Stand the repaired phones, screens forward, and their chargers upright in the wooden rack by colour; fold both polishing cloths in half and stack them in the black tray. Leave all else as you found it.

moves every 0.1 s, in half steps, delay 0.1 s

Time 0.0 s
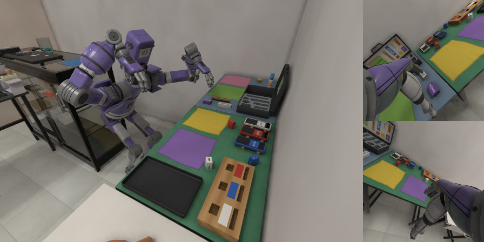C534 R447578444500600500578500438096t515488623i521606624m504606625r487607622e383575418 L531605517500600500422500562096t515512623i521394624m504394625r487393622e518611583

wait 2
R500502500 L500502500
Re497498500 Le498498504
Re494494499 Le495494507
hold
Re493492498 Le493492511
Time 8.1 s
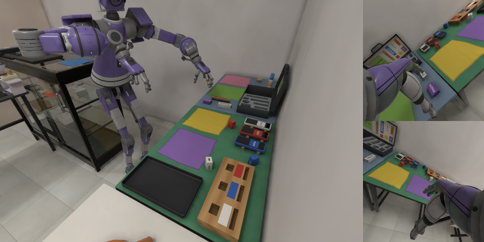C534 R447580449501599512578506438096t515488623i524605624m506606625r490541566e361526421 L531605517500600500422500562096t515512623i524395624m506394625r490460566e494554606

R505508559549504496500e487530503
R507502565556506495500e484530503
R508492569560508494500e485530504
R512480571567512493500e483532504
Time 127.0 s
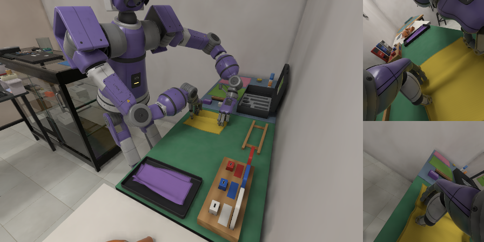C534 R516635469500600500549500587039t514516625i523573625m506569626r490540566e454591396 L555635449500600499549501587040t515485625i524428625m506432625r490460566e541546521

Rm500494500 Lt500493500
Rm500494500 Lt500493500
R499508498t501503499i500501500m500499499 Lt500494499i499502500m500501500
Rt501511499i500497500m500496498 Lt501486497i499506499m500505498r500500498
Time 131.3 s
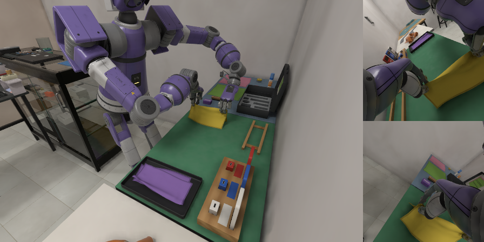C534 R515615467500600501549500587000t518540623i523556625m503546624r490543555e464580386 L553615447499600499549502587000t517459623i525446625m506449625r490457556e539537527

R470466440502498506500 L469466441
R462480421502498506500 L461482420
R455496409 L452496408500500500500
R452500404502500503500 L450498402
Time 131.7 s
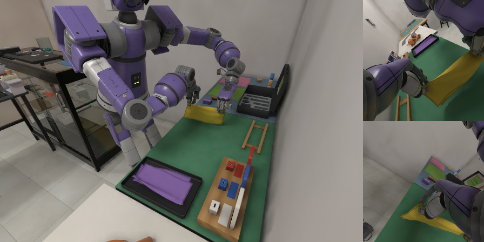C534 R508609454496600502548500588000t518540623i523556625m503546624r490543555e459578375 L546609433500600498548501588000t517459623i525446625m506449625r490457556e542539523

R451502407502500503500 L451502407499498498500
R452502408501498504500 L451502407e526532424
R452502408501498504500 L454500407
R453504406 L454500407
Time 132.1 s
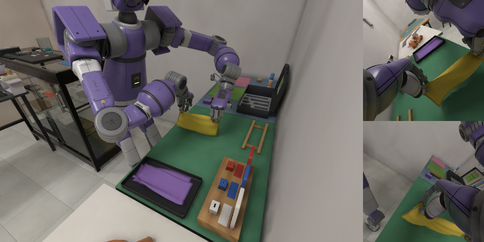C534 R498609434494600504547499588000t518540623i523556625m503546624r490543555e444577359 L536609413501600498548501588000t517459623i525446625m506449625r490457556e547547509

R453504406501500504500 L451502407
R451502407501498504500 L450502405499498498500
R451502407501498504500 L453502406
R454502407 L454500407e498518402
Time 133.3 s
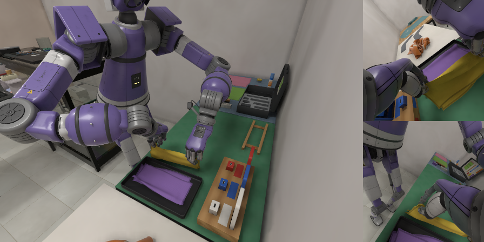C534 R470618380490599506547499588000t518540623i523556625m503546624r490543555e397560340 L509618359502600498547501588000t517459623i525446625m506449625r490457556e541563453

R470526445498498501500 L471524444e464504445
R472522446 L471520447
R474520447 L475518449
R476522453 L475522456
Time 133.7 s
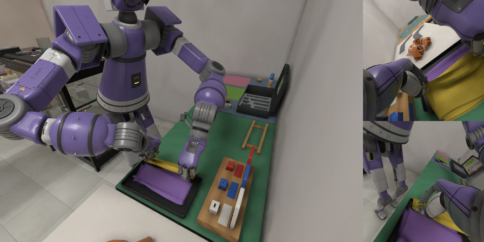C534 R464623368490599506546500589000t518540623i523556625m503546624r490543555e391558341 L502623347502600498547501588000t517459623i525446625m506449625r490457556e533564441

R477522459 L477522459
R479524465 L481524464
R484526472e497496500 L486524471
R488524477 L488522477
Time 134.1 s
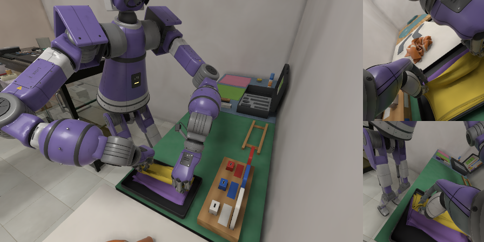C534 R459628359490599506546500589000t518540623i523556625m503546624r490543555e388557341 L498628339502600498547501588000t517459623i525446625m506449625r490457556e525566432

R490520480 L490518480
R492516486 L491516484e486496481
R496510491 L496510491
hold
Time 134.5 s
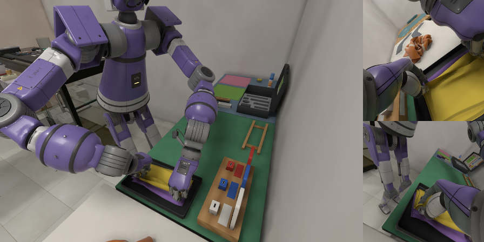C534 R458631356490599506546500589000t518540623i523556625m503546624r490543555e388557341 L496632336502600498547501588000t517459623i525446625m506449625r490457556e519566428

hold
hold
L500500500t500485494
Rt499511496i499493497m503496497r500499502 Lt499489496i497506498m499507496r500500502
Rt498502499i500499499m502504499r500499505 Lt499498499i498500499m500499498r500501505
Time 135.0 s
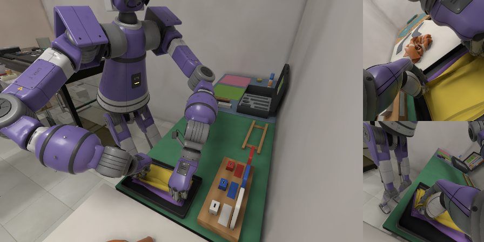C534 R458632355489599506546500589000t518540623i523556625m503546624r490543555e388557341 L496632335502600498547501588000t517459623i525446625m506449625r490457556e519566427

Rt497494501i500503500m502512500r500497509 Lt498506501i499495500m500492499r500503509
Rt496492502i500504500m501513501 Lt498508502i500494500m500491500
Rt497492502m501512502r500499505 Lt498508502i501494501m500492501r500501505
Rt499496501m501505501 Lt499504501i501497501m500497501
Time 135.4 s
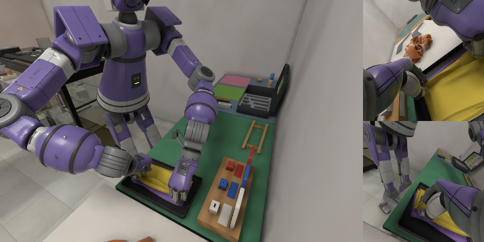C534 R458632355489599506546500589009t515535624i524559625m506559625r490540564e388557341 L496632335502600498547501588009t516465624i523441625m506441625r490460564e519566427

R499500498t500493500i500507500m500506500 L498500497t500507500i500494500m500494500
R498500497t500495500r500500501 L497500492t500501500i500499500m500499500
R497500492 L493498488t500505500i500495500m500495500
R496500491i500501500 L492496486t500504500i500495500m500496500
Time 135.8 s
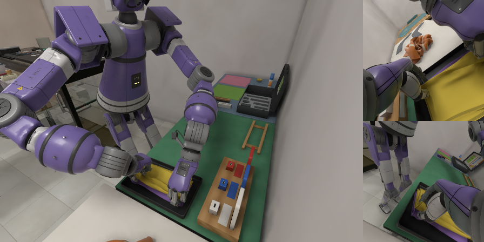C534 R457632355489599506546500589022t515528624i524566625m506566625r490541566e388557341 L496632334502600498547501588018t515470625i524437626m506436625r490460566e519566427

R496498491t500497500i500502500m500503500 L489492481
R496498491m500502500 L489486478t500501500i500500499m500499500
R494498489 L490470480t500505500i500496500m500496500
R493498488 L493456488t500510500i500490500m500490500
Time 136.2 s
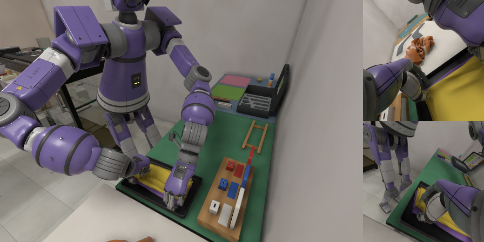C534 R456632353490599506546500589027t515526624i524568625m506568625r490541566e388557341 L493630330502600498547501588026t515474625i524433625m506432625r490460566e515564423

R492494486 L505450516t500515500i500485500m500485500
R492490486t500499500i500502500m500502500 L520454550t500517500i500483500m500483500
R494486485t500494500i500506500m500506500 L530464577t500518500i500483500m500483500
R494480485t500498500i500501500m500502500 L535470591e582492581
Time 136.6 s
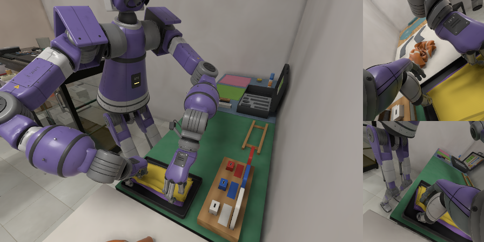C534 R455630350490599506546500589030t515525624i524569625m506569625r490541566e387556341 L495620336502600497547501588061t515491625i524414625m506415626r490460566e522561427

R493472490t500494500i500505500m500505500 L536476595e575490584
R498466497t500491500i500509500m500509500 L536478595e563490585
R496458498t500485500i500515500m500515500 L534480597503500500500e555492588
R494452495t501483500i500517500m500517500 L533478595e548488589
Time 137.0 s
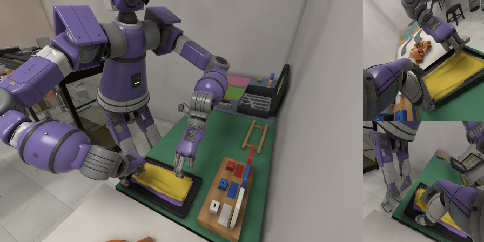C534 R454624348490599506546500589047t514516625i524578625m506578625r490541566e385553340 L503614356503600497547501588080t515501625i524406625m506406625r490460566e538560445

R488450487t501486500i500514500m500514500 L533478595e542486591
R482450479i500508500m500508500 L534476597e537482594
R479452475t500496500 L533478592e531480592
R479458478 L531482586e524478587
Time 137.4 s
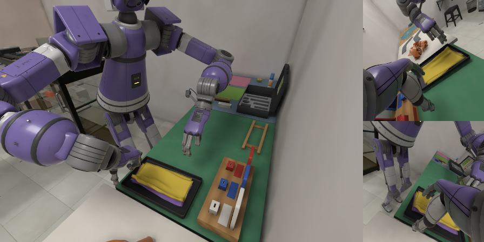C534 R451613345490599505546500589079t515500625i524594625m506594625r490541566e382547340 L510609375503600497546501589080t515501625i524406625m506406625r490460566e547557464

R484464482 L525484571
R485470483 L521486559
R492480489 L515490537
L506498515
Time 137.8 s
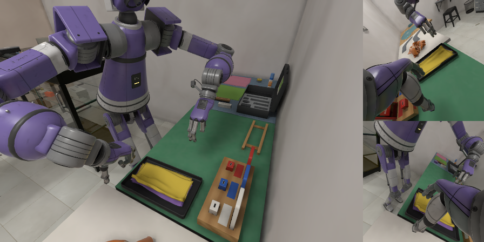C534 R447606341490599506546500589080t515499625i524594625m506594625r490541566e378543340 L515606389503600498547501588080t515501625i524406625m506406625r490460566e551553479

hold
hold
hold
hold
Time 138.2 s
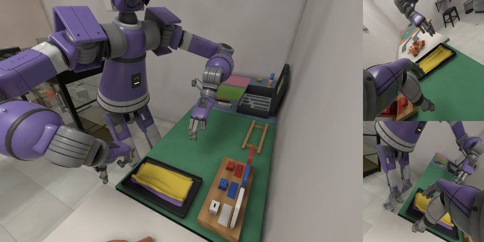C534 R447606341490599506546500589080t515499625i524594625m506594625r490541566e378542340 L515606390502600498547501588080t515501625i524406625m506406625r490460566e551552481

hold
hold
hold
hold
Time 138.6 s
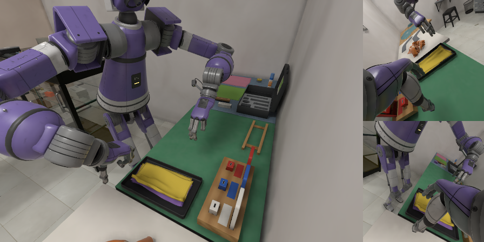C534 R447606341489599506546500589080t515499625i524594625m506594625r490541566e378543340 L515606390502600498547501588080t515501625i524406625m506406625r490460566e551552481

hold
hold
hold
hold
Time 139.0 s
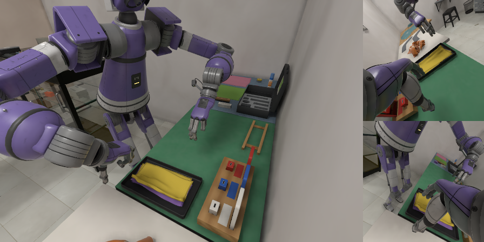C534 R447606341489599506546500589080t515499625i524594625m506594625r490541566e378543340 L515606390502600498547501588080t515501625i524406625m506406625r490460566e551552481

done
